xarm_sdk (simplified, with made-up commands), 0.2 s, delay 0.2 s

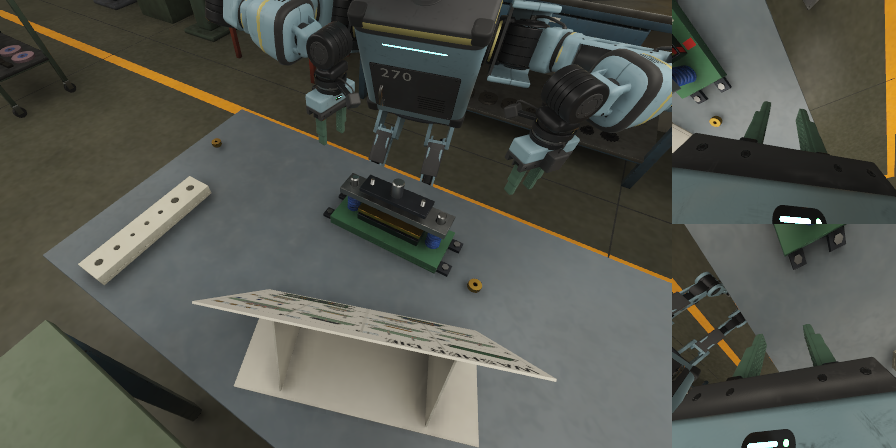R 432 -120 131, 0 -1 -100, 94 -34 0, 53. L 446 319 131, 0 0 -100, -67 74 0, 37. Base. Camera 1053 163 650, -56 -25 -79, -39 92 -2
right.set_servo_cartesian([431.6, -119.8, 131.0, 179.9, 0.4, 69.8])
right.set_gripper_position(407)
left.set_servo_cartesian([446.3, 318.8, 131.0, -179.9, 0.1, -138.0])
left.set_gripper_position(284)
base.move(0.0, 0.0, 0.0)

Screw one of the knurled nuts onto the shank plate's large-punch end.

right.set_servo_cartesian([434.2, -156.6, 129.0, 179.8, 0.5, 72.7])
left.set_servo_cartesian([446.2, 319.0, 130.9, -179.9, 0.1, -137.9])
base.move(-0.2, 0.1, 0.0)
